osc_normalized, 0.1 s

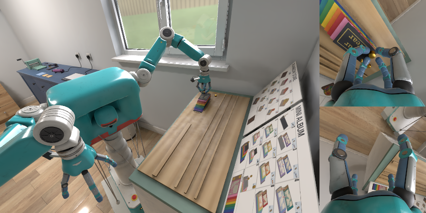R 456 -163 208, -1 -1 -100, 0 100 -1, 126, tips 0 -73 123, 72 0 123, 0 72 123, -72 0 123. L 208 652 71, -1 0 -100, -91 -42 1, 22, tips 0 18 123, 18 0 123, 0 -17 123, -19 0 123. Base. Camera 814 -109 611, -70 44 -56, 60 79 -13

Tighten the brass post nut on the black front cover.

[0.000, 0.000, 0.000, 0.000, 0.000, 0.000, -1.00, 0.000, 0.000, 0.000, 0.000, 0.000, 0.000, 0.000, 0.000, 0.000, 0.000, 0.000, 0.000, 0.000, -0.003, 0.000, 0.008, -0.002, 0.340, 0.64, 0.000, 0.000, 0.000, 0.000, 0.000, 0.000, 0.000, 0.000, 0.000, 0.000, 0.000, 0.000, 0.000, 0.000, 0.000]
